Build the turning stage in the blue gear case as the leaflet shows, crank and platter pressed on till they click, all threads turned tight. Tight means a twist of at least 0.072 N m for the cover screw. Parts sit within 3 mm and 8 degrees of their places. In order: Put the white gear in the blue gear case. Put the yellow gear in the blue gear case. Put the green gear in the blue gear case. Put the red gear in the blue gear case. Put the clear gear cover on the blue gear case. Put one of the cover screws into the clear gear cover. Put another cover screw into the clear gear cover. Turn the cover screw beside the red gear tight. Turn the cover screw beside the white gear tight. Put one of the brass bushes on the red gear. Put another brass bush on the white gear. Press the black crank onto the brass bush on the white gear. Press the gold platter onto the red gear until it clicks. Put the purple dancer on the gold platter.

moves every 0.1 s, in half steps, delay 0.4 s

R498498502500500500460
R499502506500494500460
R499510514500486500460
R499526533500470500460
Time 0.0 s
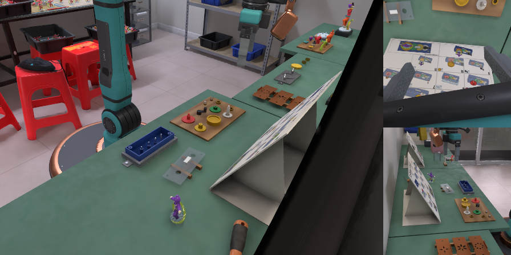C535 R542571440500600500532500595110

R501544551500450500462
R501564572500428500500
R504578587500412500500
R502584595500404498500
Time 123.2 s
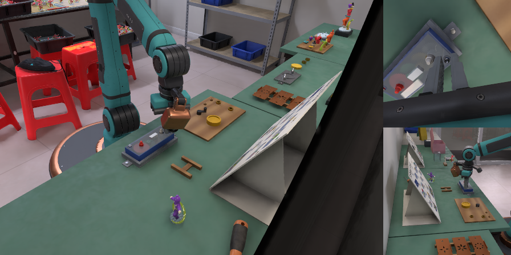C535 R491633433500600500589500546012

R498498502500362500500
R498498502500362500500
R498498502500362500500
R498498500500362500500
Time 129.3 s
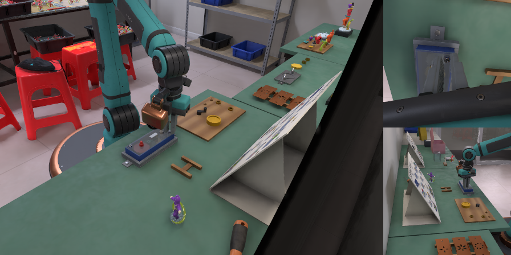C535 R491633433500600500595500468012

R498498502500362500500
R500498500500362500500
R500498500500362500500
R498498502500362500500
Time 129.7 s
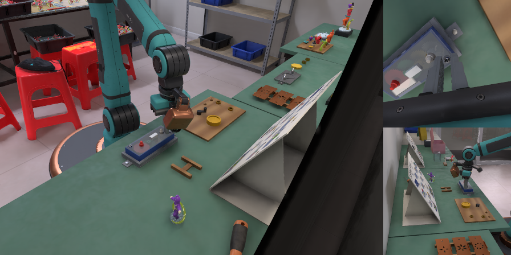C535 R491633433500600500584500555012

R498498502500362500500
R498498502500362500500
R500498500500362500500
R500498500500362500500
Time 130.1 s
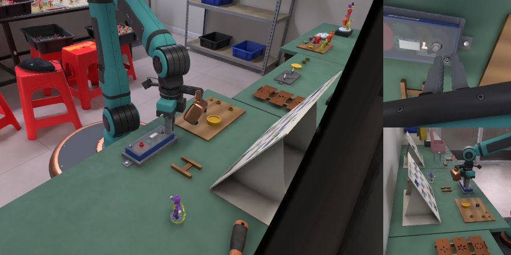C535 R491633433500600500518500598012

R500498500500360500500
R498498502500360500500
R498498502500362500500
R498498502500370502500
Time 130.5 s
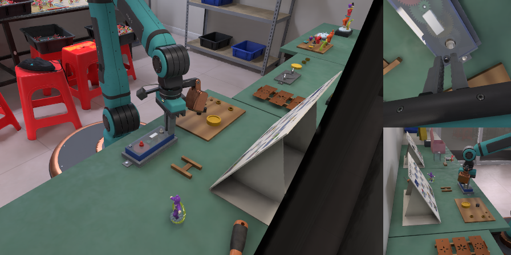C535 R491633433500600500441500581012

R500498502500408502500
R500498502500456500488
R500498502500524500500
R498498500500580500500
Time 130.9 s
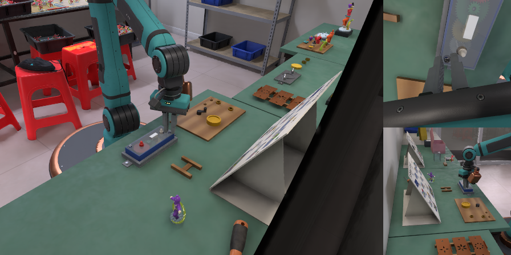C535 R491633433501600500401501513012

R498498500500616500500
R498498500500628500500
R498498502500630500500
R498498502500630498500
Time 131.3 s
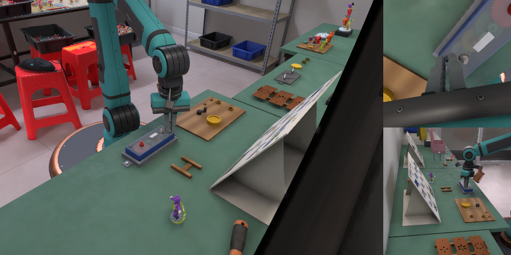C535 R491633434500600500402500478007

R498498502500632498500
R498498502500632498500
R500498502500632500500
R500498502500632500500
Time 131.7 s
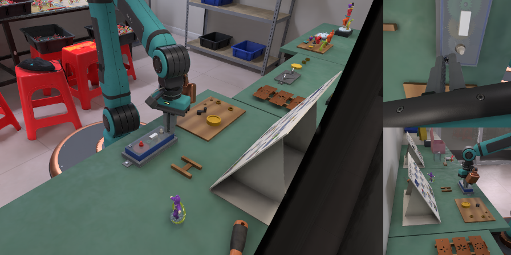C535 R491633433500600500411500546007

R500498502500632500500
R498498502500630500500
R498498502500630500500
R498498502500632500500
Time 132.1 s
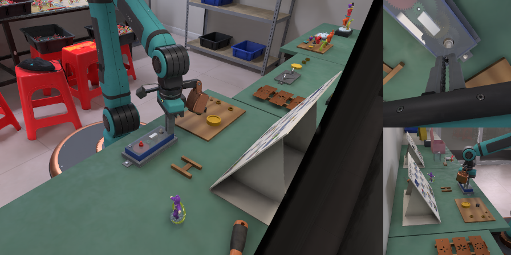C535 R491633433500600500468500595007

R498498502500632500500
R500498502500632500500
R500498502500630500500
R500498502500630500500
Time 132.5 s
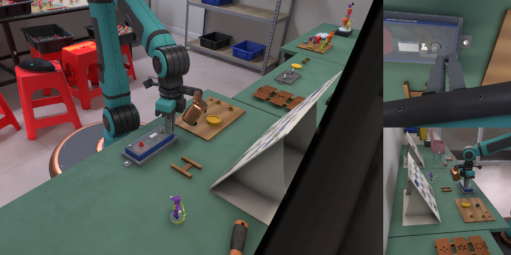C535 R491633433500600500543500590007

R498498502500632500500
R500498502500632500500
R500498502500632500500
R500498502500632500500
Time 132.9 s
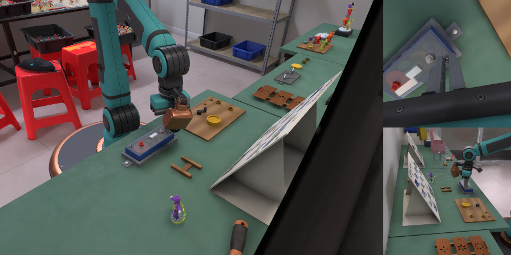C535 R491633433500600500594500535007

R500498502500632498500
R500498502500626498500
R500498502500604498500
R500498502500580500500
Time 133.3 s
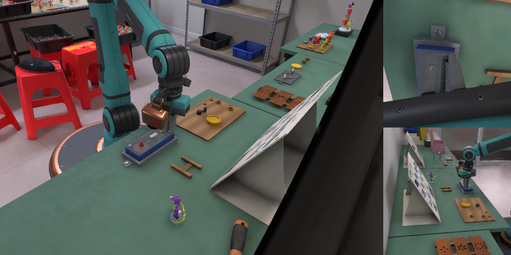C535 R491633433500600500595500469007

R500498500500562500500
R500498500500554500500
R498498502500552500500
R498498502500552500500
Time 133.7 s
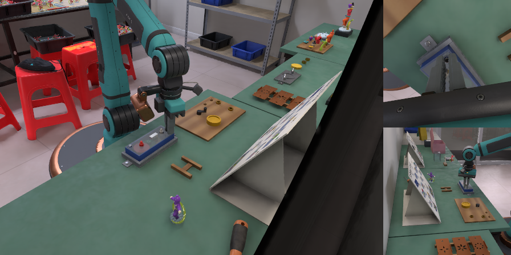C535 R491633433500600500548500412007

R498498502500552500500
R500498502500552500500
R500498502500552498500
R500498502500552498500
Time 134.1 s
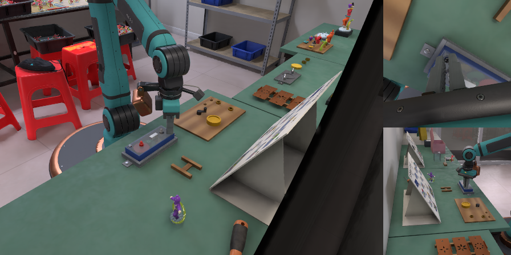C535 R491633433500600500508500400007

R498498502500552498500
R498498502500552500500
R498498502500550500500
R500498502500548500500
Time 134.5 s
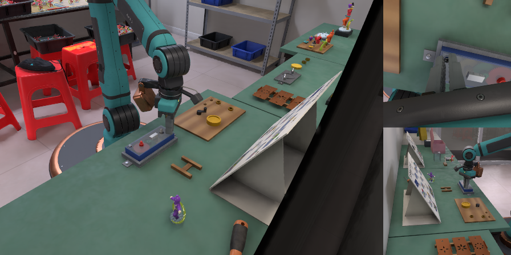C535 R491633433500600499482499402007

R500498502500534500500
hold
hold
hold
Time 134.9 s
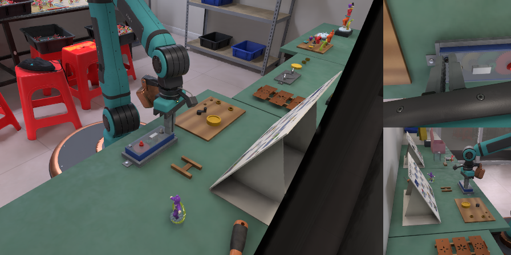C535 R491633433500600499453500412007

hold
R498498502500500500510
R498498502500500500505
hold
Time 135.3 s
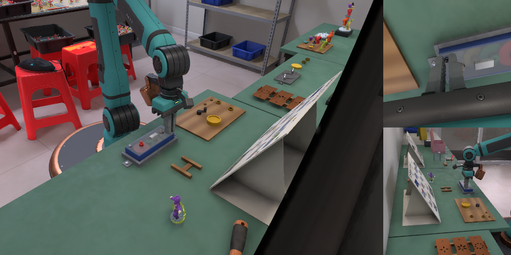C535 R491633433500600499438499421007

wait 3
R500486500
R502472502500496500519
R508450510500480500500
R516438520500456500500
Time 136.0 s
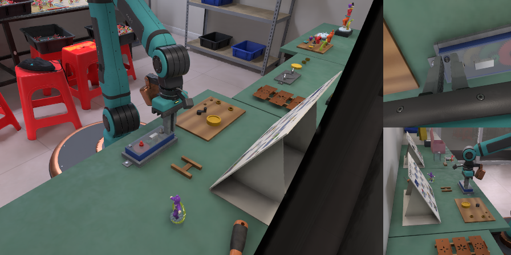C535 R491633433500600499438499422012

R530448533500422500500
R542470544500394500500
R551488550500376500500
R552496552502368500500
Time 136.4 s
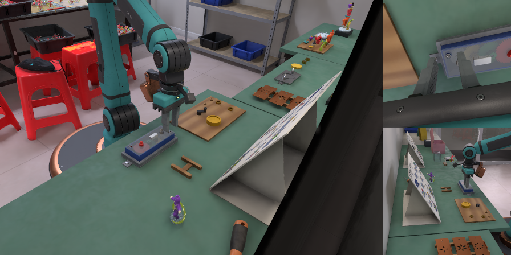C535 R492628434500600499443499418031

R552496554502368500500
R552498554500368500500
R552498554500368498500
R552498554500366498500
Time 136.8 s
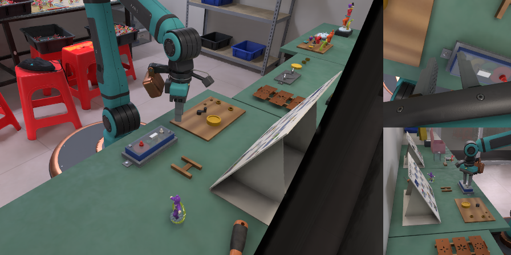C535 R499623441500600499500499400031

R552498552500366500500
R554498552500366500500
R552498554500368500500
R552498554502368498500
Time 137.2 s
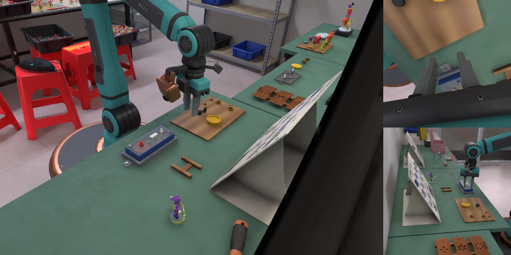C535 R508623450500600500570500429031

R552498554502368498500
R552498554500368498500
R552498554500368498500
R552498554500368500500
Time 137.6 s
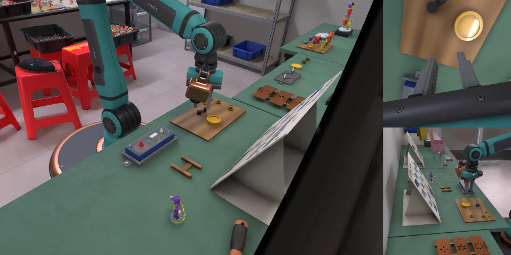C535 R517623458499600499600501499031

R552500552500368500500
R552500552502368500500
R552498552502368500500
R552498552502368500500
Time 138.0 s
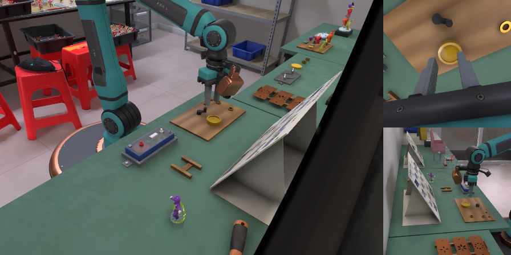C535 R526623467500600499572501569031

R552498552502366498500
R550502552502370498500
R545520546500384498500
R539538539500404500500
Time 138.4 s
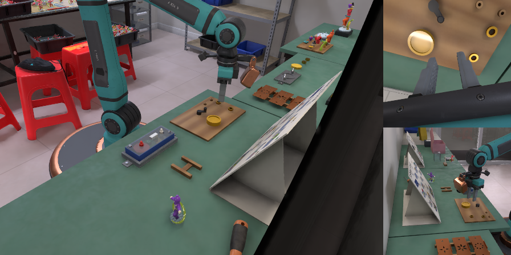C535 R536623476499600499503501600031

R526546524500438500500
R512540513502468500500
R501524504
R498510502
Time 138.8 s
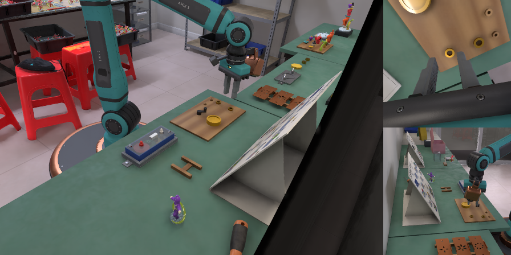C535 R543624483500600499441500581031

R498500500500500498500
hold
hold
hold
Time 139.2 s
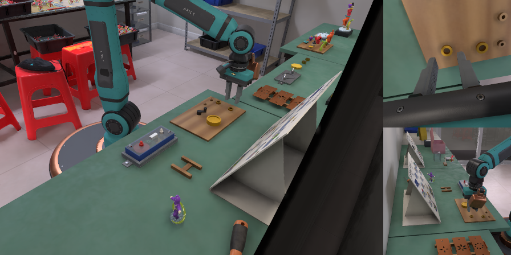C535 R547631486500600500421500561031

hold
hold
R498498500
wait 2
R500506500
R500516500
R498532500
R498542500
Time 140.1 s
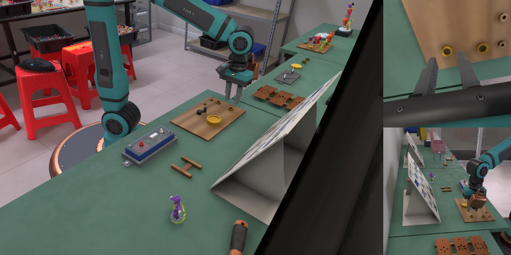C535 R547631486500600500421500561031

R498540500
R498530500
hold
R498506502
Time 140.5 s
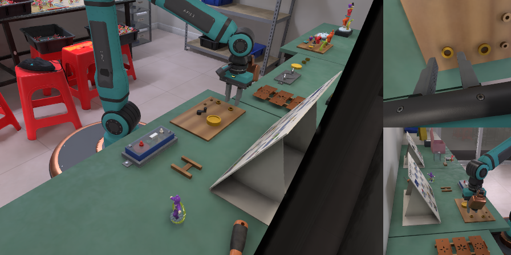C535 R547633486500600500421500561031

hold
R500498502500500500469
hold
R498498500
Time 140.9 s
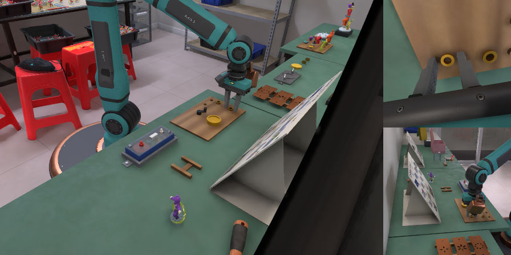C535 R547640486500600500421500561031

hold
hold
hold
R498486500
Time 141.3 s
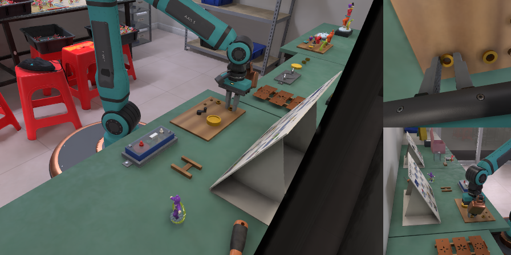C535 R547640486500600500421500561020

R498470500
R496440499
R491418494
R469408473
R445414450
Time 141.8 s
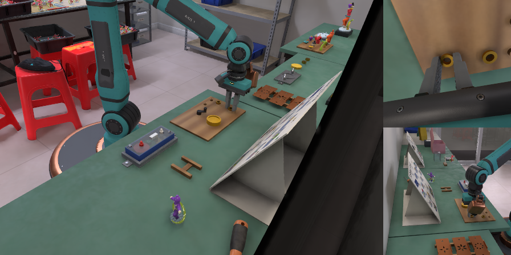C535 R547640486500600500421500561020

R422440426
R406468415
R399490407
R396498404
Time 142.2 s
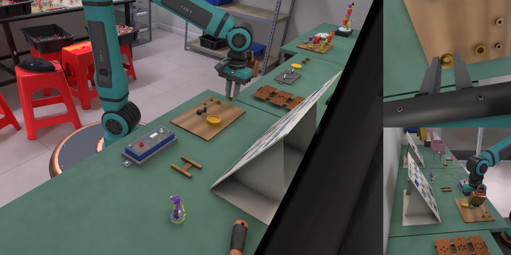C535 R544627484501600500421500561020

R396498402
R396500404
R396500404
R396500404
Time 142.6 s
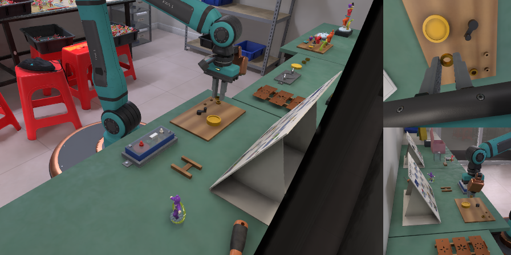C535 R531621472501600501421500561020

R396500402
R396500402
R396498402
R396498404
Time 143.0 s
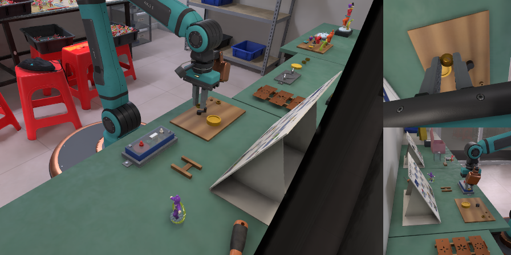C535 R512621454501600501421500561020

R394500404
R395502406
R406516415
R421528428
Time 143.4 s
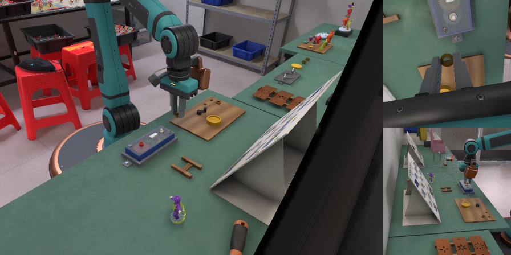C535 R494621438501600501421501561020

R449536452
R471534473
R488524491
hold
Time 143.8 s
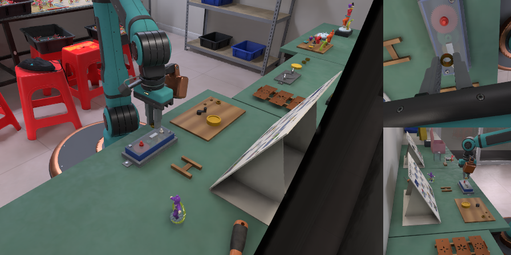C535 R478622423501600501421501561020

R498504502
hold
hold
hold
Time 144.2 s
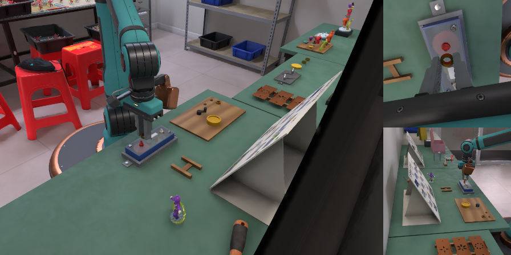C535 R473628418500600500421500561020

R495500495
R490502488
R488510487
R490518490
R493518496
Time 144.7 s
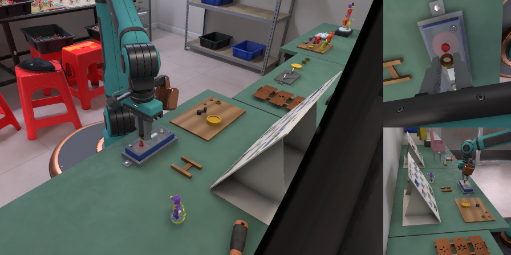C535 R473628418500600500421500561020

R496514499
R500510502
R500508502
R500506500
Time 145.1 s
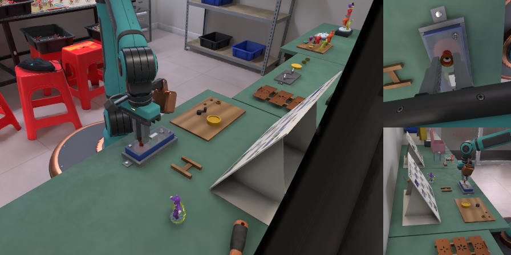C535 R471630416500600500421500561020

R500504500
R500504502
R500504502
hold
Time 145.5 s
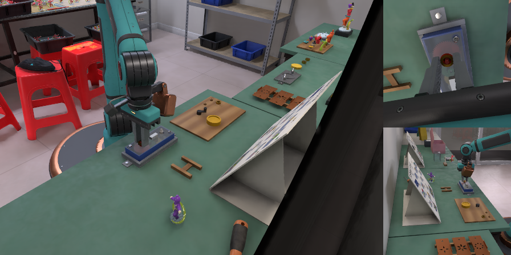C535 R471632416500600500421500561020

hold
R500504502500500500510
R500504502500500500509
hold
hold
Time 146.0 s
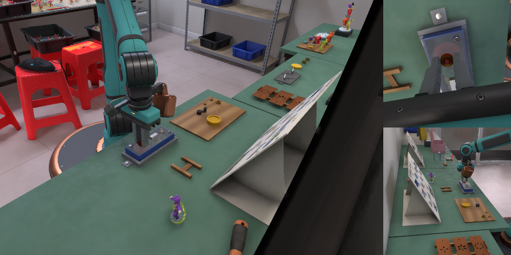C535 R471633415500600500421500561020

hold
hold
R498498502
hold
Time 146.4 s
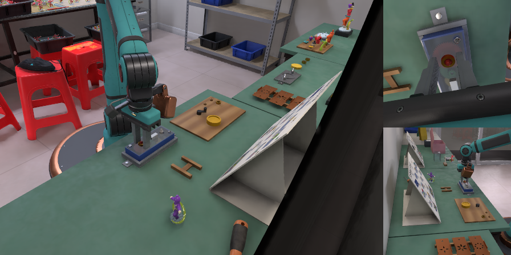C535 R471634415500600500421500561029

R497498503
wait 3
R498498502500500500497
hold
R498498502500500500497
hold
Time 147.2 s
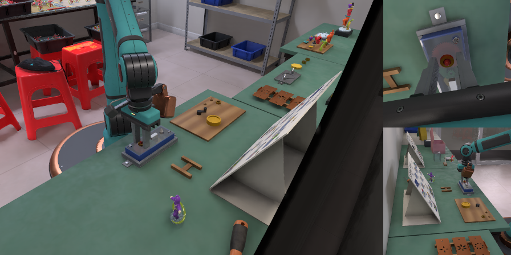C535 R471633416500600500421500561029

R500498502500500500497
hold
R500498502500494500497
R500498502500466500500
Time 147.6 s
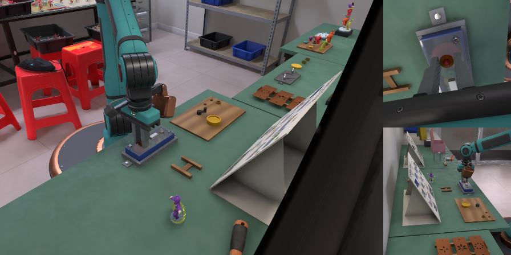C535 R471634416500600500421500561023

R500498502500440500508
R498498502500444500500
R498498502500466500500
hold
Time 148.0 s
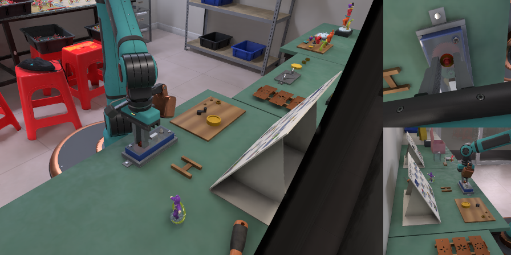C535 R471634416500600500421500561020

hold
R500498500
hold
hold
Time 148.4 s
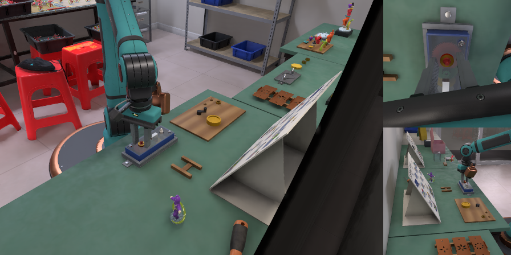C535 R471634416500600500407500536028

hold
R498486502
R501472504500500500503
R509448516500498500500
